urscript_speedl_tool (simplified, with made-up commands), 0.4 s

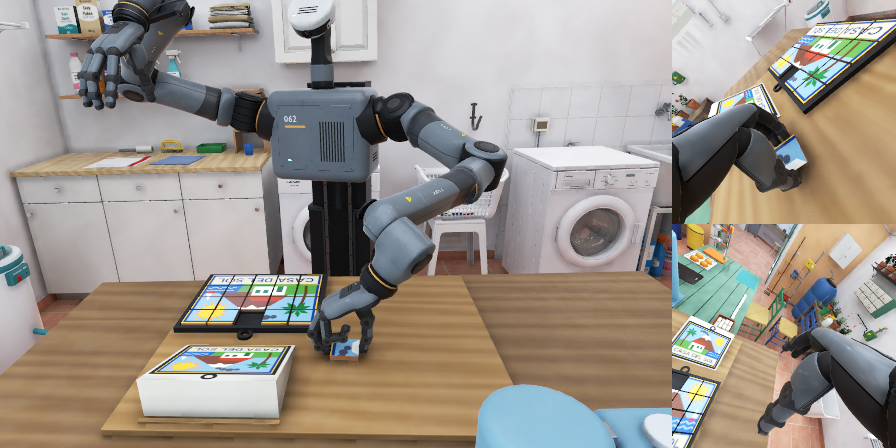R -380 44 838, 0 100 0, -30 0 -96, 96, tips 17 -13 122, 29 106 123, 6 107 125, -18 107 121. L 0 467 670, 0 100 0, 99 1 -10, 48, tips 17 -12 124, 26 -77 125, 6 -77 124, -13 -41 66. Base. Camera 497, -1 34 94, 100 3 0

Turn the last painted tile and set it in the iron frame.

right: speedl(in_tool([0.000, 0.000, 0.000, 0.00, 0.00, 0.00]), a=5)
right: rq_move(0)
right: set_thumb([0.000, 0.000, 0.000])
right: set_index([0.000, 0.000, 0.000])
right: set_middle([0.000, 0.000, 0.000])
right: set_ring([0.000, 0.000, 0.000])
left: speedl(in_tool([0.024, -0.057, -0.080, -0.03, 0.01, -0.47]), a=5)
left: rq_move(172)
left: set_thumb([-0.001, -0.014, -0.002])
left: set_index([0.000, 0.009, -0.003])
left: set_middle([0.000, 0.008, -0.002])
left: set_ring([0.000, 0.000, -0.013])
set_base([0.000, 0.000, 0.000])
